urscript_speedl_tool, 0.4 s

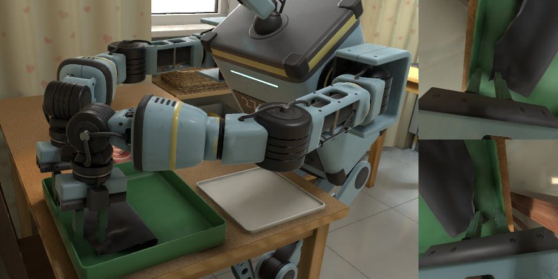R -271 468 744, -7 100 -7, -85 -10 -52, 27. L -193 469 621, -8 100 -5, 85 10 51, 28. Base. Camera 506, 2 40 92, 100 -5 0

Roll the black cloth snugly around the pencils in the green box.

speedl(in_tool([0.000, -0.031, -0.032, 0.12, 0.00, 0.00]), a=5) # right
rq_move(169) # right
speedl(in_tool([-0.001, 0.031, -0.032, -0.11, -0.01, 0.00]), a=5) # left
rq_move(168) # left
set_base([0.000, 0.000, 0.000])
